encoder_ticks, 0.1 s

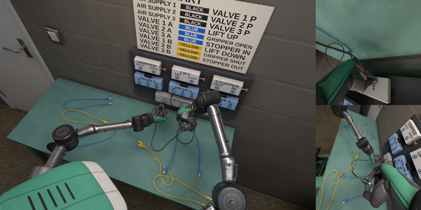R joints 124 45 -83 76 115 -100 -20, 525 -209 292, -25 -21 -95, 45 84 -30, 1, tips 18 35 106, 19 57 107, 6 45 63, -10 43 56, -22 42 51. L joints 89 21 -83 84 31 -48 -81, 717 -32 123, 100 -1 0, 1 58 81, 0, tips 15 -41 124, 24 -54 126, 6 -48 124, -10 -43 56, -22 -42 51. Torso joints 181. Base. Camera 39 -258 1104, 56 20 -80, 33 -94 -1
3458,2556,1102,2908,3351,911,1822,1,18,35,106,19,57,107,6,45,63,-10,43,56,-22,42,51,3066,2283,1106,3006,2406,1501,1121,0,15,-41,124,24,-54,126,6,-48,124,-10,-43,56,-22,-42,51,181,0,0,2048

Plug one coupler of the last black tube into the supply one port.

3443,2529,1100,2900,3342,931,1832,0,19,43,102,20,50,104,6,45,63,-11,43,55,-21,41,52,3065,2284,1106,3006,2407,1502,1121,0,16,-45,122,23,-51,125,6,-50,124,-10,-43,58,-21,-41,52,181,0,0,2048
